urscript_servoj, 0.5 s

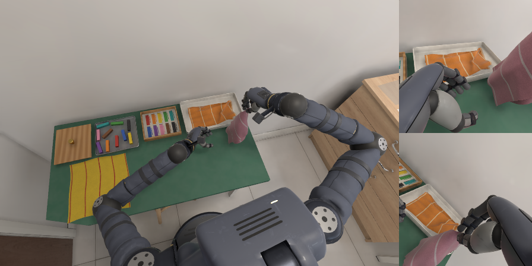R joints 87 65 -62 127 -110 80 -133, 496 -220 272, 16 3 -99, 96 23 16, 0, tips 15 39 124, 21 54 125, 4 55 125, -13 49 121, -27 51 109. L joints 49 28 -64 114 36 -55 85, 489 -82 92, -10 -70 -71, -99 14 0, 40, tips 15 -20 124, 21 -74 125, 4 -74 125, -13 -74 122, -28 -76 109. Torso joints 590. Base. Camera 110 106 924, 45 -16 -88, -28 -96 3
servoj([1.5203, 1.1317, -1.0796, 2.2134, -1.9214, 1.3920, -2.3154]) # right
rq_move(254) # right
set_thumb([0.015, 0.039, 0.124]) # right
set_index([0.021, 0.054, 0.125]) # right
set_middle([0.004, 0.055, 0.125]) # right
set_ring([-0.013, 0.049, 0.121]) # right
set_little([-0.027, 0.051, 0.109]) # right
servoj([0.8610, 0.4816, -1.1213, 1.9884, 0.6281, -0.9635, 1.4870]) # left
rq_move(149) # left
set_thumb([0.015, -0.020, 0.124]) # left
set_index([0.021, -0.074, 0.125]) # left
set_middle([0.004, -0.074, 0.125]) # left
set_ring([-0.013, -0.074, 0.122]) # left
set_little([-0.028, -0.076, 0.109]) # left
set_torso([0.590])
set_base([0.000, 0.000, 0.0000])

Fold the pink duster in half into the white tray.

servoj([1.5149, 1.1519, -1.0579, 2.1878, -1.8492, 1.3352, -2.4302]) # right
rq_move(255) # right
set_thumb([0.015, 0.040, 0.124]) # right
set_ring([-0.013, 0.050, 0.121]) # right
set_little([-0.027, 0.052, 0.109]) # right
set_middle([0.004, -0.075, 0.125]) # left
set_base([0.000, 0.000, -0.0002])
